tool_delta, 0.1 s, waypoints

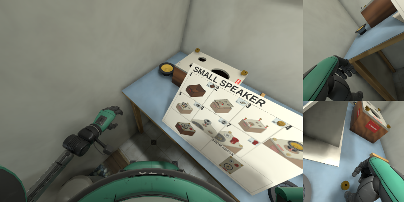R 544 474 64, 0 100 -1, -43 1 90, 24, tips 15 19 124, 15 74 125, 6 43 74, -10 40 66, -21 39 59. L -176 532 247, 15 91 39, -35 41 -84, 46, tips 15 -17 124, 21 -77 125, 4 -77 125, -13 -77 121, -27 -79 109. Base. Head 0 50. Camera 527, -1 83 56, 100 1 0

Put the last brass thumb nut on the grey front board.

R500501505t500499500i500500500m500500500r500500500l500500500 L500501501500501502501t500500500i500499501m501500500r500500500l500500500 B500500500 E499498
